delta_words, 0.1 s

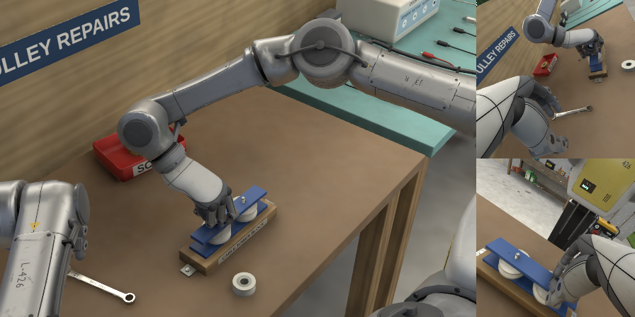R -37 786 819, 12 99 8, 83 -5 -55, 0, tips 18 40 122, 19 63 123, 7 48 68, -11 46 61. L -251 683 609, 0 100 0, -8 0 -100, 43, tips 14 -21 134, 26 -80 135, 7 -81 135, -11 -43 71. Base. Camera 861, 0 61 79, 100 -1 0

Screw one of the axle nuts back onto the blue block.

R right 2 down 1 away 2 cw 28t500507497i501494497m500500500r500499501 L right 0 open 1t500500500i500500500r500500500 B500500500
